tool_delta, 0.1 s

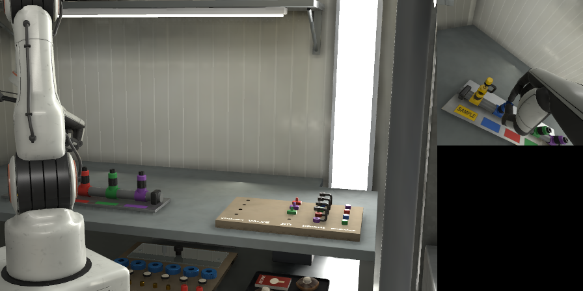R -465 370 1623, 0 100 0, 32 0 95, 1, tips 25 50 155, 26 79 157, 9 64 89, -14 61 80, -31 59 72. Base. Camera 472, 0 19 98, 100 -1 0

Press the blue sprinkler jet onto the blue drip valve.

R499499509500500500499t504528484i505475484m500499502r500500501l501499502 B500500500
